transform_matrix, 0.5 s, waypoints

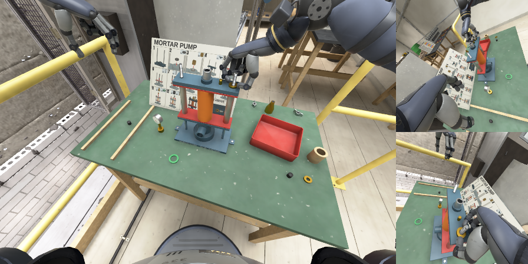R 502 -100 1018, -18 19 -97, 74 67 0, 15, tips 18 26 107, 18 66 108, 6 45 65, -10 42 58, -22 42 52. L 562 279 1092, 0 0 -100, -34 94 0, 70, tips 15 -4 125, 24 -89 125, 7 -89 125, -10 -40 66, -21 -39 59. Base. Camera 127 0 1263, 64 0 -77, 0 -100 0
right matrix: -0.647 0.741 -0.177 0.502 0.716 0.671 0.191 -0.100 0.260 -0.004 -0.965 1.018; gripper: 0.015; thumb: 0.018 0.026 0.107; index: 0.018 0.066 0.108; middle: 0.006 0.045 0.065; ring: -0.010 0.042 0.058; little: -0.022 0.042 0.052
left matrix: -0.940 -0.340 0.001 0.562 -0.340 0.940 -0.001 0.279 -0.001 -0.002 -1.000 1.092; gripper: 0.070; thumb: 0.015 -0.004 0.125; index: 0.024 -0.089 0.125; middle: 0.007 -0.089 0.125; ring: -0.010 -0.040 0.066; little: -0.021 -0.039 0.059
base: 0.000 0.000 0.000

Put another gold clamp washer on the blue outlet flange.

right matrix: -0.654 0.735 -0.178 0.494 0.710 0.678 0.190 -0.114 0.260 -0.002 -0.966 1.066; gripper: 0.023; thumb: 0.017 0.021 0.107; index: 0.017 0.073 0.108; middle: 0.006 0.044 0.074; ring: -0.010 0.041 0.063; little: -0.021 0.038 0.057
left matrix: -0.940 -0.340 0.002 0.562 -0.340 0.940 -0.001 0.279 -0.001 -0.002 -1.000 1.092; thumb: 0.015 -0.005 0.125; index: 0.024 -0.090 0.125; middle: 0.007 -0.090 0.125; little: -0.022 -0.040 0.059
